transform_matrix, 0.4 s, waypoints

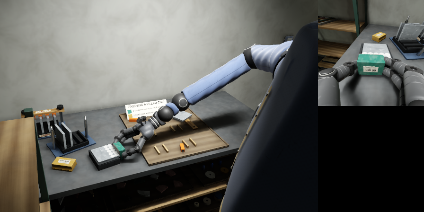R 708 -203 895, 42 77 -48, 87 -49 0, 61, tips 0 -43 176, 15 41 178, -15 41 178. Camera 97 611 1654, 41 -78 -46, -87 -49 5
matrix: 0.237 0.874 0.425 0.708 0.420 -0.487 0.766 -0.203 0.876 -0.004 -0.482 0.895; gripper: 0.061; thumb: 0.000 -0.043 0.176; index: 0.015 0.041 0.178; middle: -0.015 0.041 0.178

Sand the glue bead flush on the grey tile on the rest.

matrix: 0.238 0.873 0.425 0.714 0.419 -0.487 0.766 -0.203 0.876 -0.004 -0.482 0.895; gripper: 0.047; thumb: 0.000 -0.021 0.171; index: 0.015 0.025 0.175; middle: -0.015 0.025 0.174
